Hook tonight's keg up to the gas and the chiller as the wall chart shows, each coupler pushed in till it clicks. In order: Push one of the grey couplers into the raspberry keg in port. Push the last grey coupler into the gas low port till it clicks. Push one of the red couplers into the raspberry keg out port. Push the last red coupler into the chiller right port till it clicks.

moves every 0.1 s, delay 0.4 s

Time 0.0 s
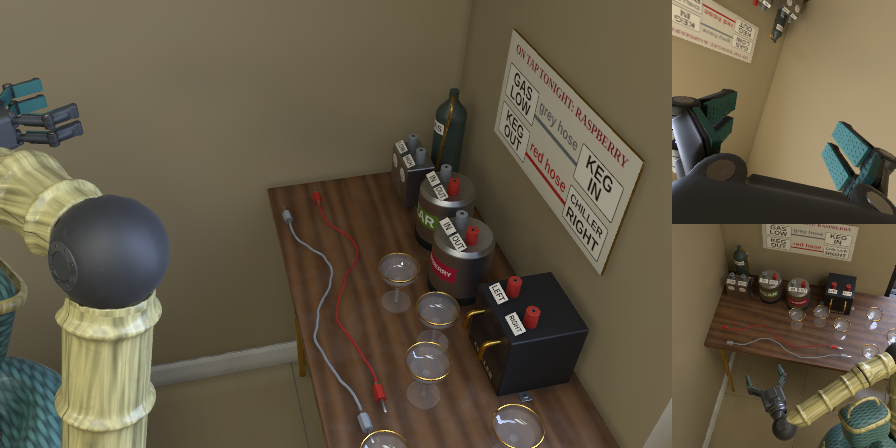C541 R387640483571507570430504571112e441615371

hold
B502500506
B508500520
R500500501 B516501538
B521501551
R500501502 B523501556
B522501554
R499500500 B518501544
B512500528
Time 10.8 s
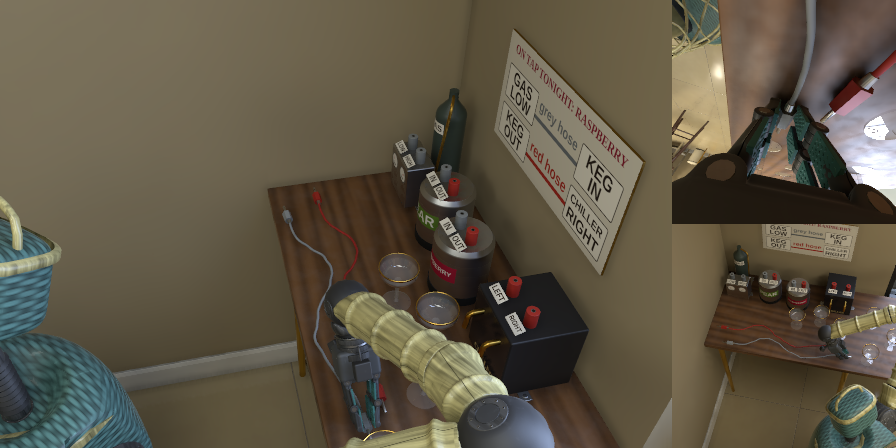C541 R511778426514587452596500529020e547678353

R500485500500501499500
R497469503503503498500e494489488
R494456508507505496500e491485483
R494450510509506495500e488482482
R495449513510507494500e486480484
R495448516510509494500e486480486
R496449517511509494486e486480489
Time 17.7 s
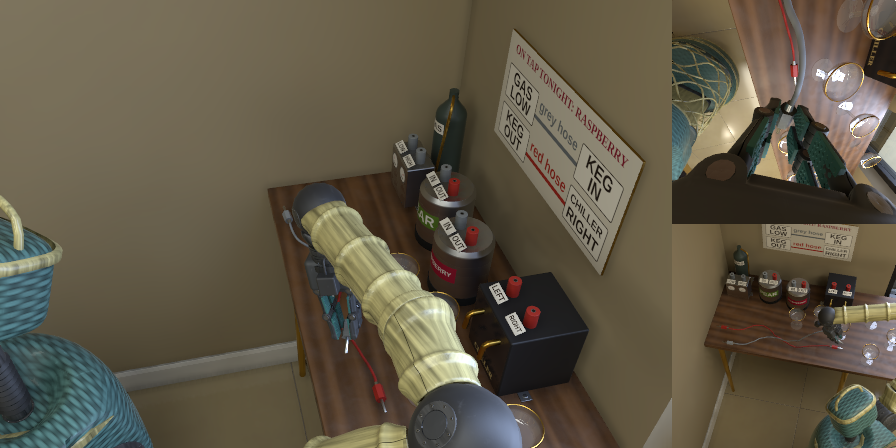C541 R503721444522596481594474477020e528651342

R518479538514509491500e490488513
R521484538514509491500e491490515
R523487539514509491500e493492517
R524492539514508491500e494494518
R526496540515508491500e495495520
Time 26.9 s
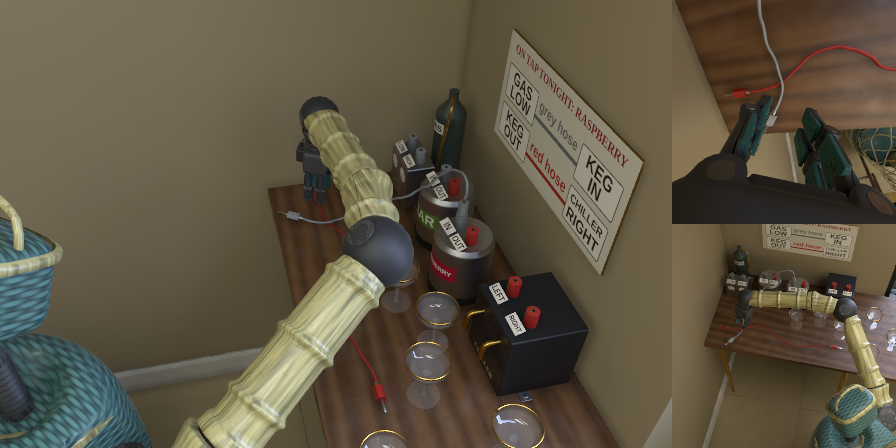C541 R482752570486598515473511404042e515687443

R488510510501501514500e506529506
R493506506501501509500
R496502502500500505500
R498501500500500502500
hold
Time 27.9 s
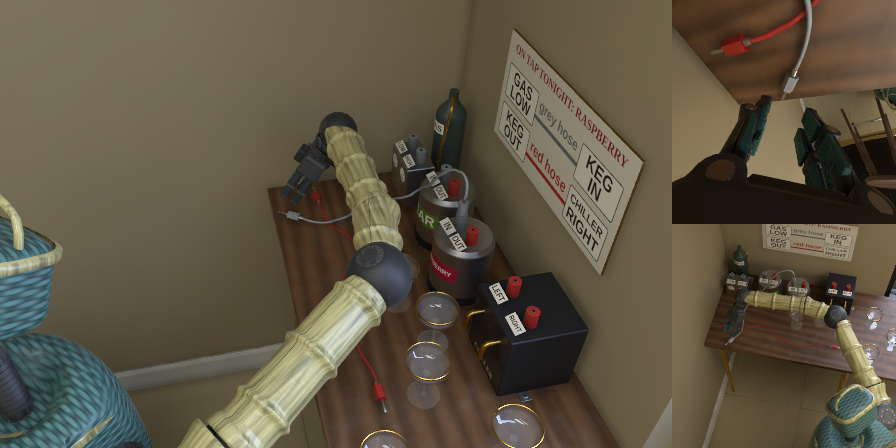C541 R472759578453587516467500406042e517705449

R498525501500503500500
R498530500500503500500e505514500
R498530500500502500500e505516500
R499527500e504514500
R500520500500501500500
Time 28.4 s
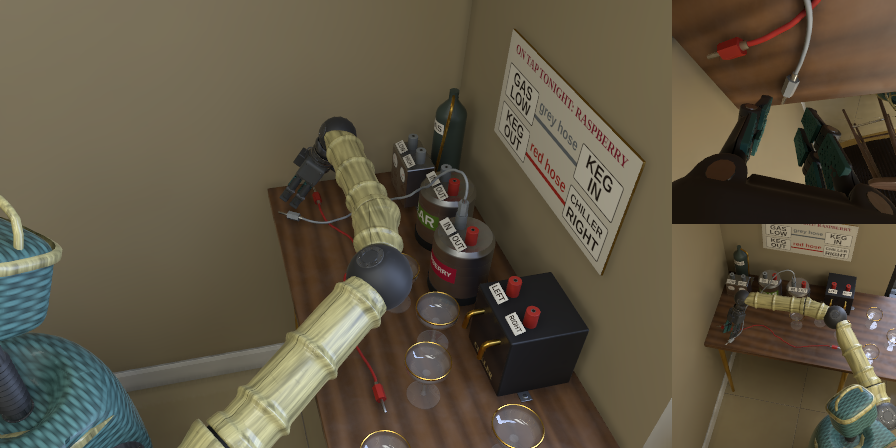C541 R471767578453587517465500406042e517707449

R500516500
R500508500
hold
hold
hold
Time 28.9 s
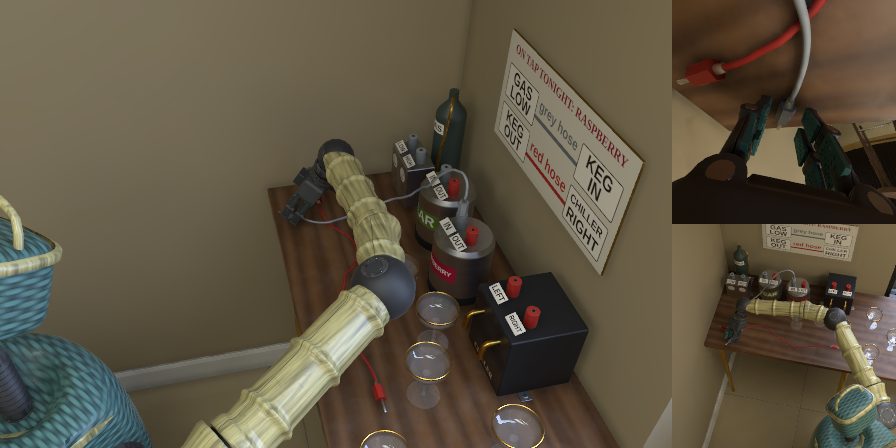C541 R471778578453586518463499407042e519714450

hold
R500503500500500500490
R500503500500500500490
R500503500500500500490
R500503501500500500490
R500504501500500500490
R499503500500500500478
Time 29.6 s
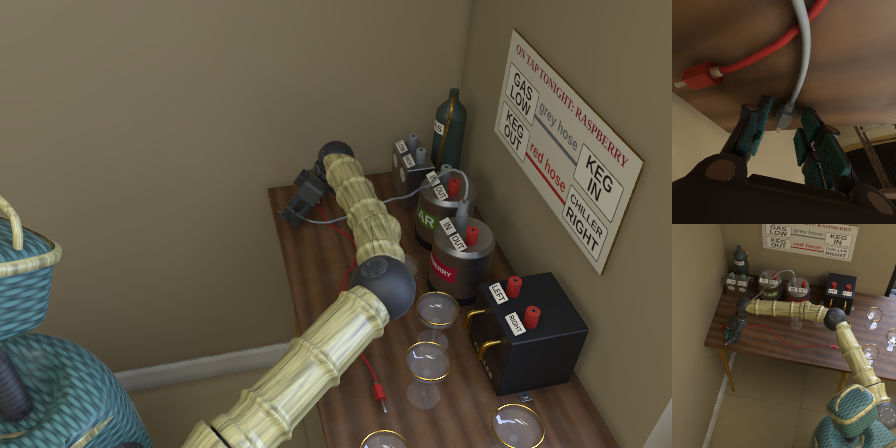C541 R471778578453587518463499407032e519713450

hold
hold
hold
hold
R499494501
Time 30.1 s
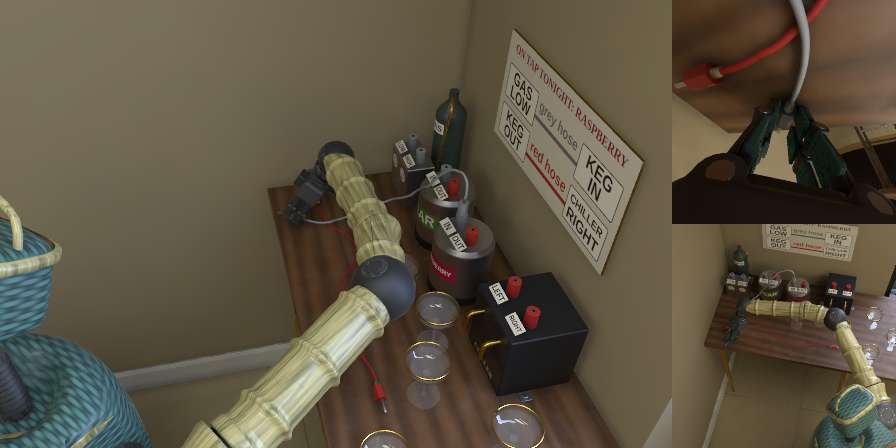C541 R471778578453587518463500407020e519713450

R497485502501499499500
R489475510503497494500e487485508
R479471519506495490500
R476470525507493487500
R481468524508493485500
R488467520508493484500
R495468518507492484500e474478510
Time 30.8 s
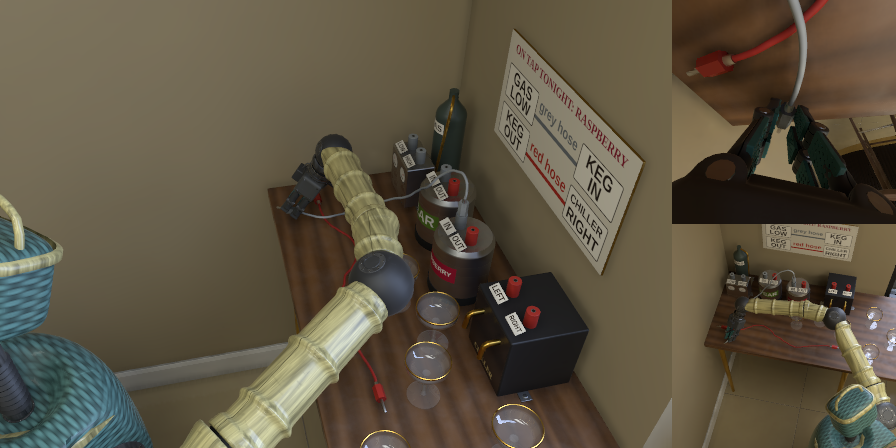C541 R468771581457588520466504406020e513707453

R501468516506492484500
R507469514505493484500
R512468511505493484500
R517470510505492483500
R522473509504493483500e487485500
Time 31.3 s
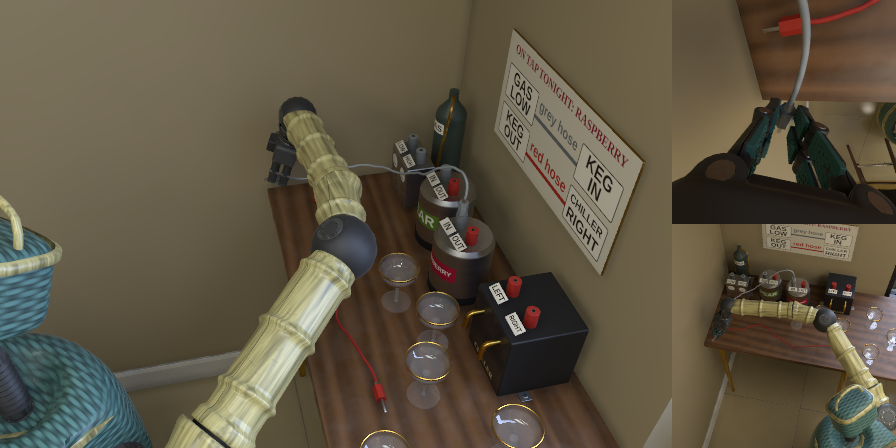C541 R462753594482594528486526404020e498694460

R526475507503493483500
R530475506503493483500
R532477505503493483500
R536479505503494482500
R539483505502494482500
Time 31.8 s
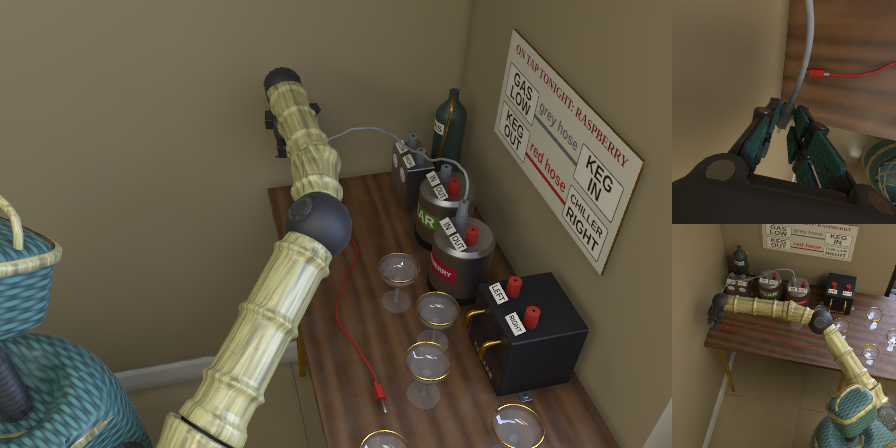C541 R472737599506594535509534406020e489684460

R542485505501494482500e500496497
R544487505501495483500
R547490505501495482500
R548492505501494482500
R548495505501494482500
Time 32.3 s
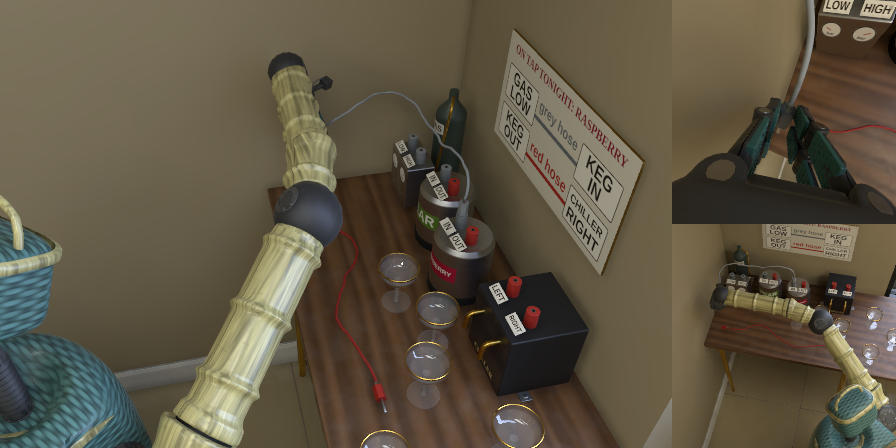C541 R489727602529587540529532410020e487679459

R550499506501495482500e506506501
R550502507501496482500e507511502
R550505508500495482500e506513504
R550506509500495482500e505514505
R546508508500496483500e504515506
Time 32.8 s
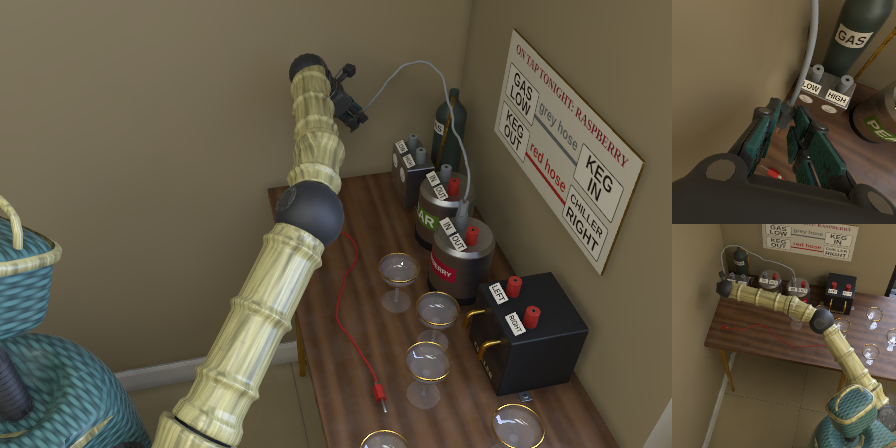C541 R515722605550573546548520415020e488679458

R535509507500497487500e503514505
R523506505500498491500e502511504
R512503502
hold
hold
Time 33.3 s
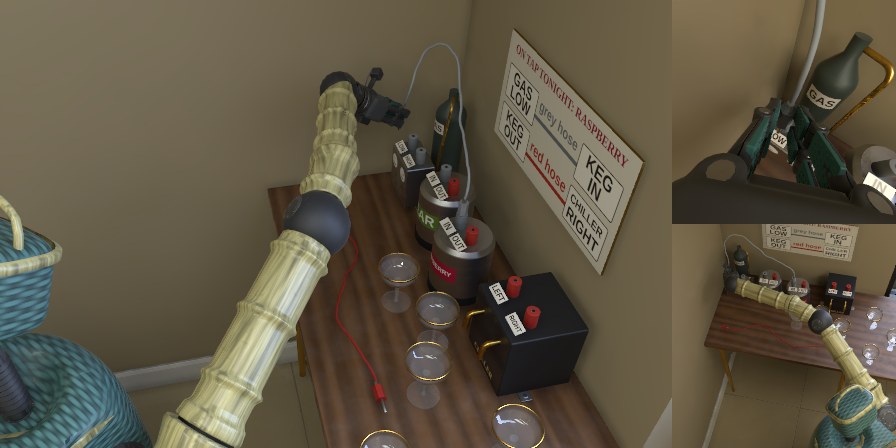C541 R542726610567554551559502419020e490687461

hold
hold
hold
R500500500
hold
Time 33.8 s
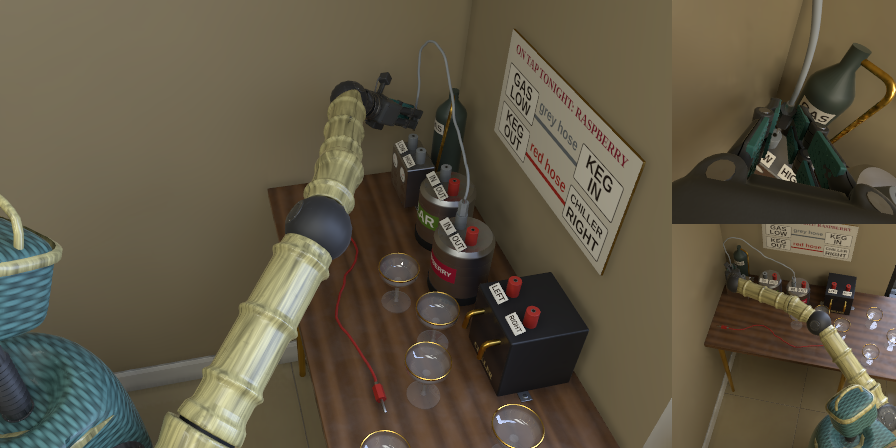C541 R545726611569551551560500420020e491689462

hold
hold
hold
hold
R501505502
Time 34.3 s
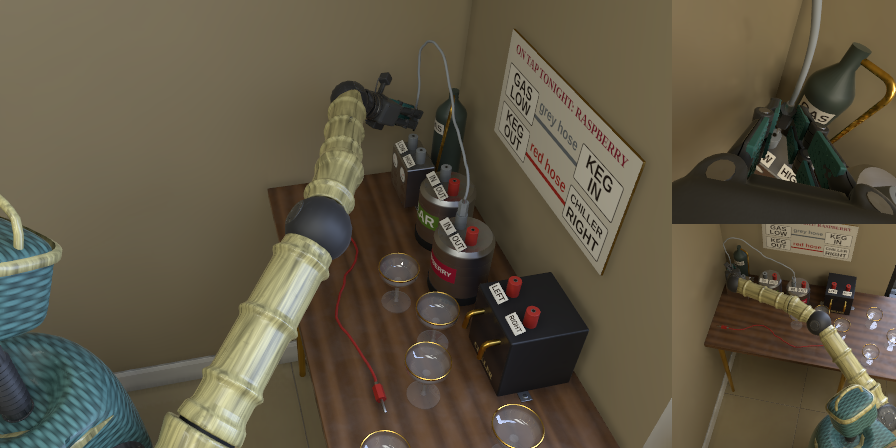C541 R545726611569552551560500420020e491689462

R502510504
R501511503
R499508501
R499505500
R499505500
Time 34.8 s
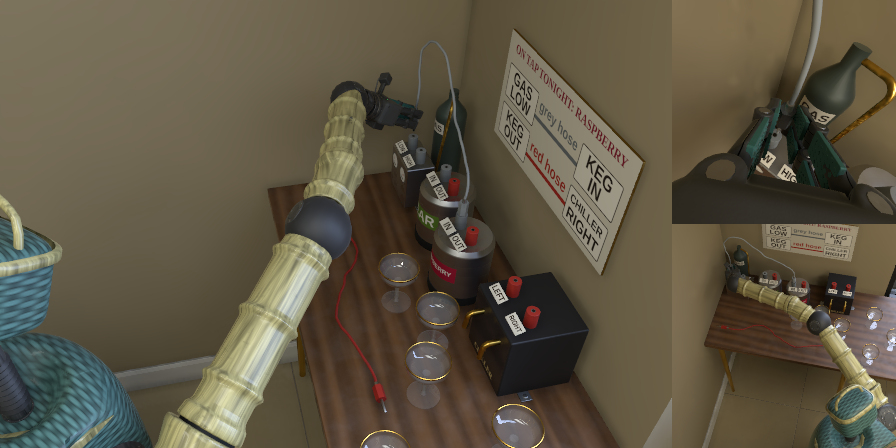C541 R546729612569552551560500420020e490691463

R500506500
R500505500
hold
hold
hold
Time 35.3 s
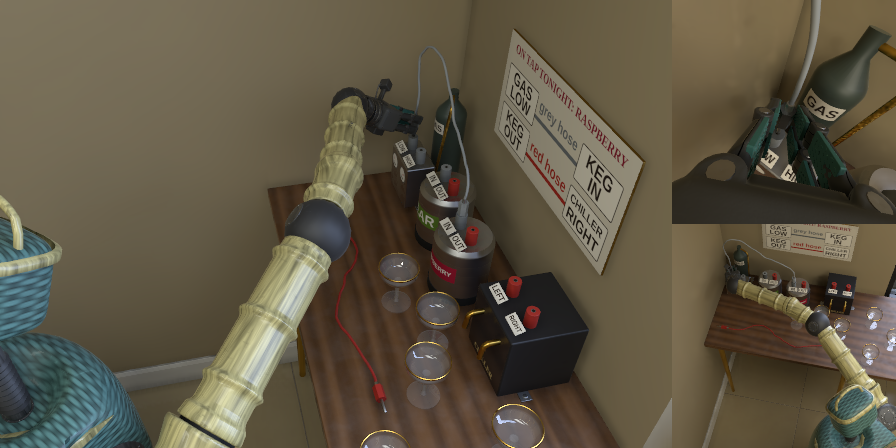C541 R545732612569552551560500420020e490692463

R500503500
R500508500
R500511500
R500514500500500500500
R500514500
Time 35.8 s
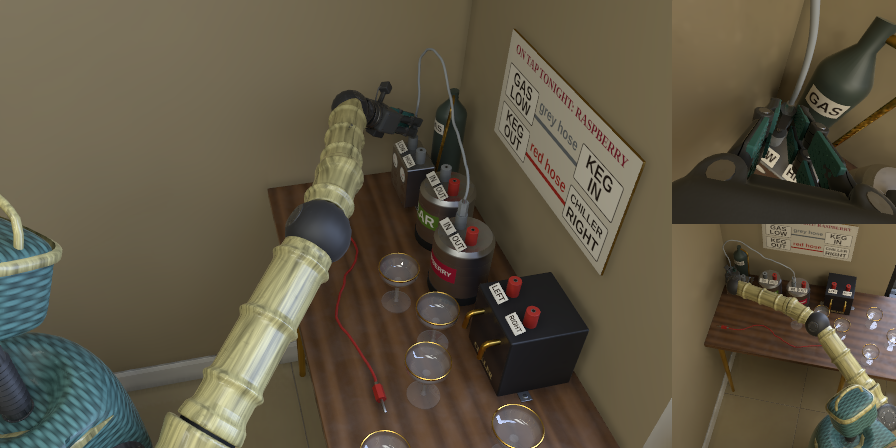C541 R545734612569551551560500420020e490693464

R500516500
R500518501
R500518501
R500515501
R500515501e505510501
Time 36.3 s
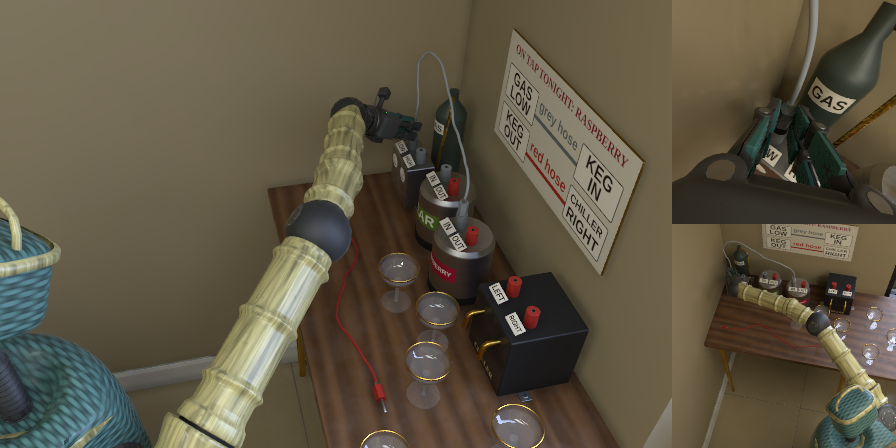C541 R545737612570549552560500420020e491693463

Re504509501
hold
hold
hold
R501511501
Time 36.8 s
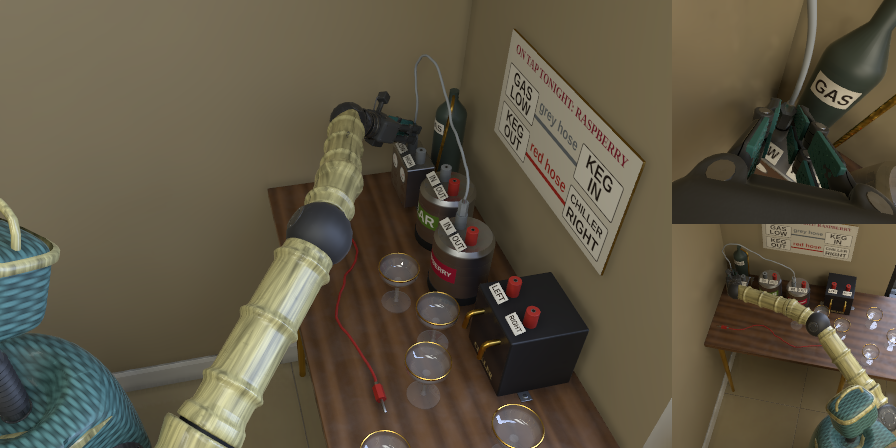C541 R545739612570548552560500420020e491694463

R501507501
R501502501
R500498501
R500497501
hold
hold
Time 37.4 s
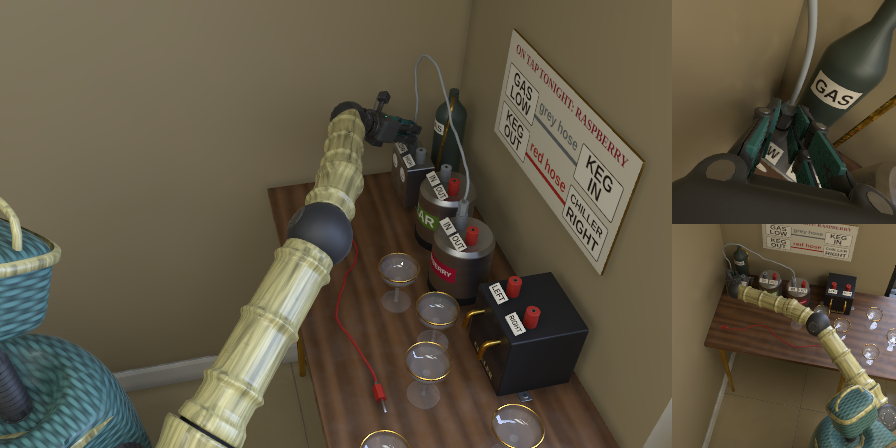C541 R545739612569550552560500420020e491694463

hold
hold
R500498500500500500521
hold
R500499500
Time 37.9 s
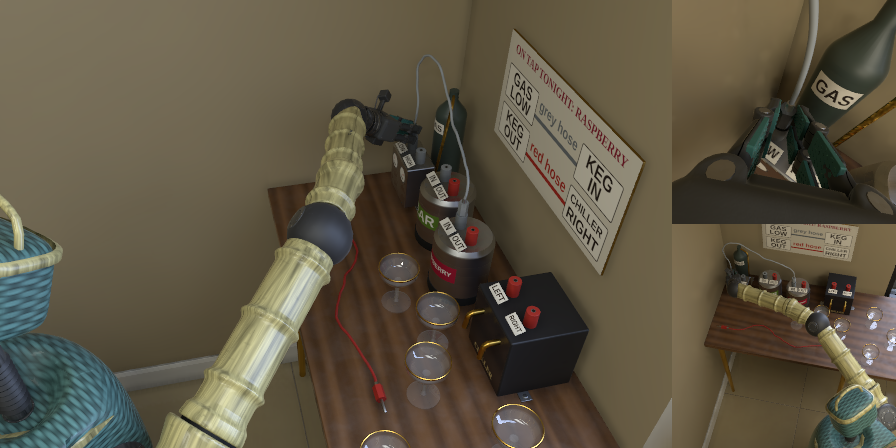C541 R545739612569551551560500420020e491694464

hold
hold
hold
R492500494
R484500488
R479498479497498501500
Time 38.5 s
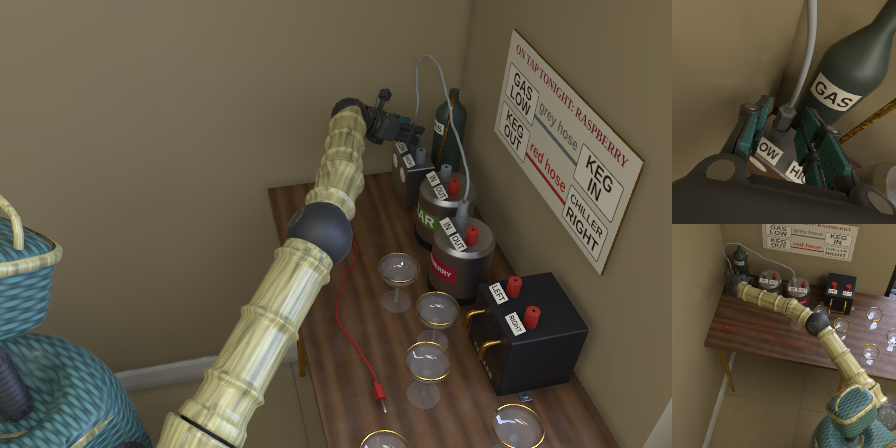C541 R545738612569551551560500420042e491694464

R477499472492497503500e512470477
R479500463488495505500e519470471
R481501457485493506500e523471467
R484500452484493506500e523473465
R485501448484493506500e523476464
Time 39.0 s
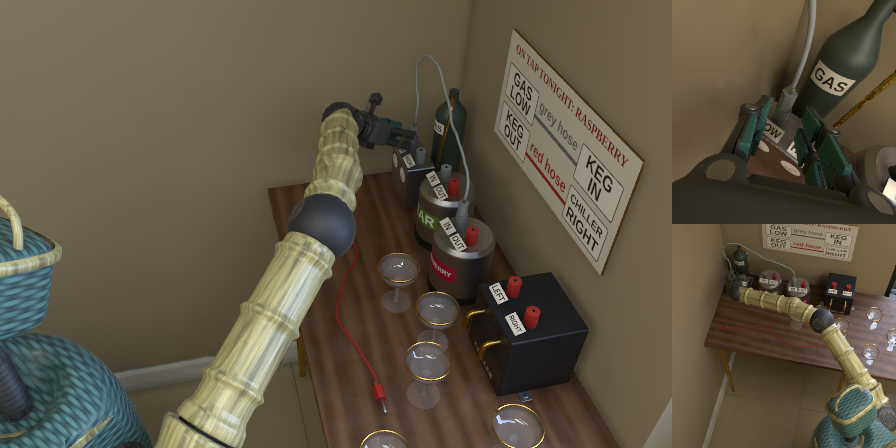C541 R536738602566556550562495422042e494682456

R487501447485494506500e522478463
R489501448485494506500e521482465
R489501448485494506500e520484465
R490501447486494505500e519486465
R492500446487494504500e518488465
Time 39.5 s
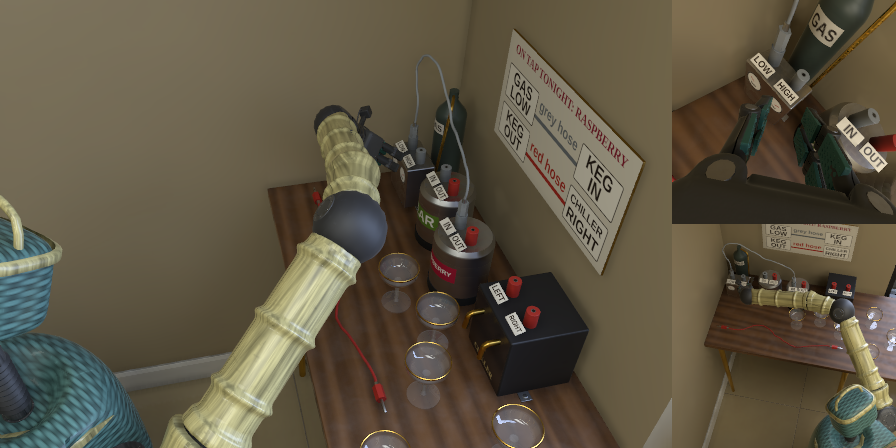C541 R528739574554574539573482434042e506667437

R492501446486494505500e517489465
R492502447487495505500e516491467
R493501447487495504500e515492467
R493501446487494504500e514494467
R493501447487494504500e513495467
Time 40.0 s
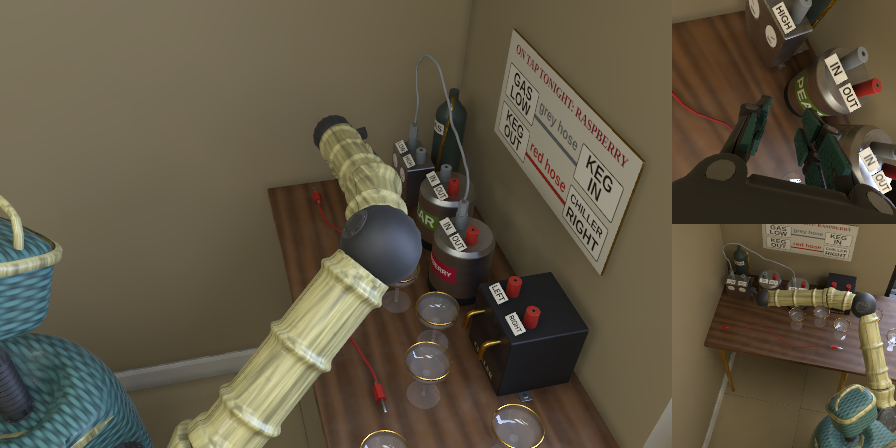C541 R523739545544586526581474448042e516659417

R494502447487494504500e513497468
R494502447486494504500e512497468
R494502446486494504500e511498469
R494502446486494504500e510499469
R495502447486493504500e510500469
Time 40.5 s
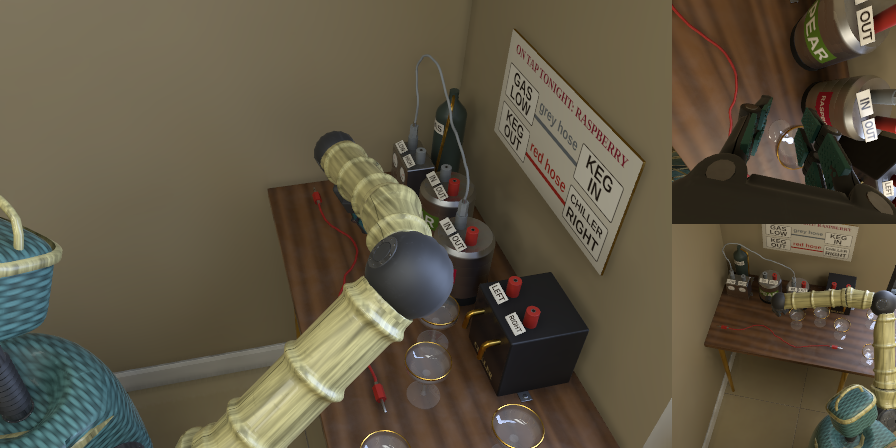C541 R520740519538592512587469463042e523655398

R495502446486493504500e509500470
R495503446486493504500e508501471
R495503446485493503500e507502472
R495504446484492504500e507503474
R495504448484492504500e506503476
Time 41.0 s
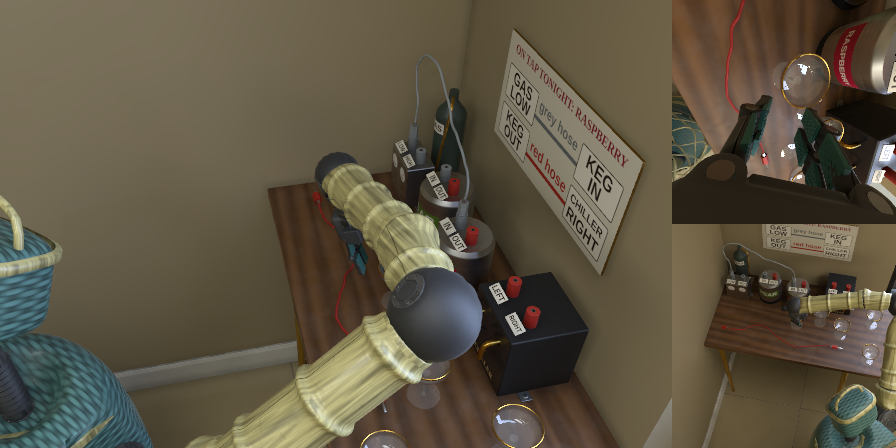C541 R517741489531595494593468482042e529654380

R494505449484492504500e505503479
R494505451483491504500e505504482
R495505457484491504500e504504487
R496505463485492503500e503503491
R497503473488494502500
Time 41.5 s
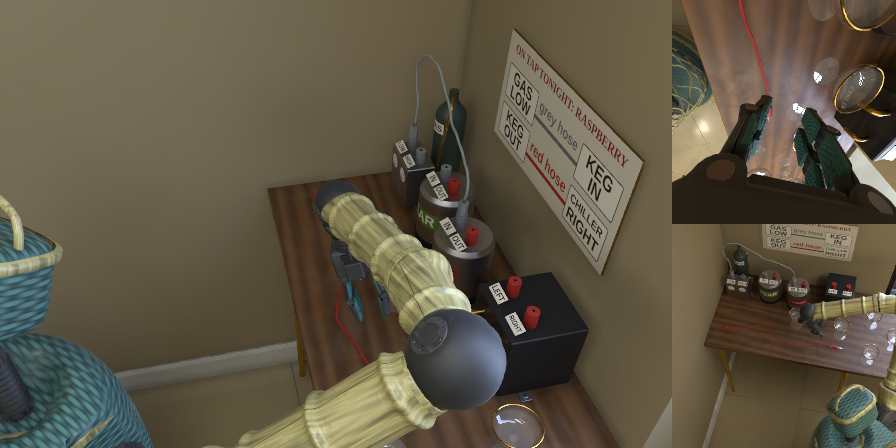C541 R514743460528592473596472504042e533656365

R498502484491496502500
R498502493
R499501498
hold
hold
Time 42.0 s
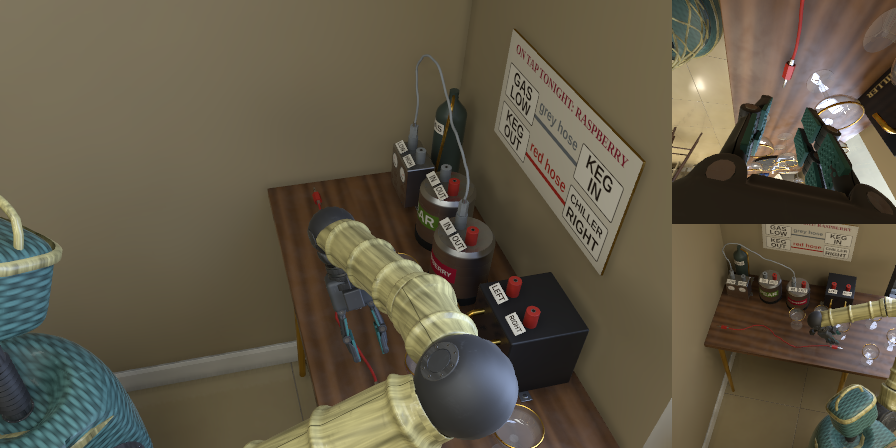C541 R512746442528585456595481523042e534657360

hold
R501506499
R502514497500501500500
R503523498e507510505
R504528500e509513508
R504531501e508513510
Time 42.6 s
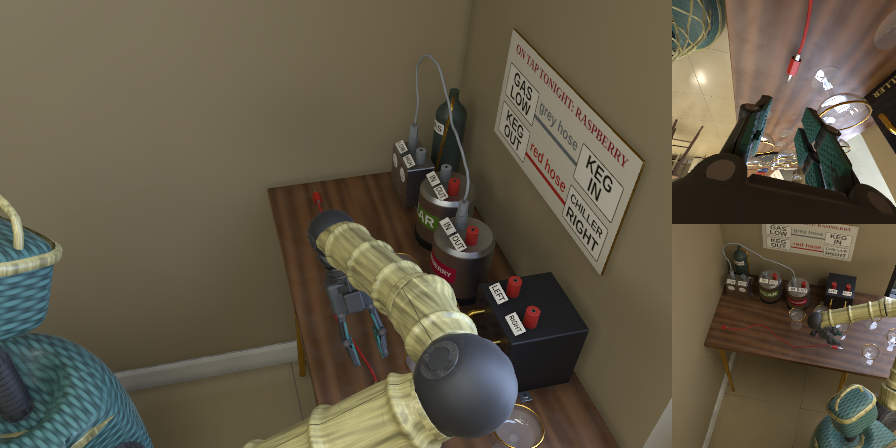C541 R512746442528585456595481523042e534657360

R504532501e507512511
R504531501e507512511
R503529501e507511511
R503525501e506510509
R502520501e505509507
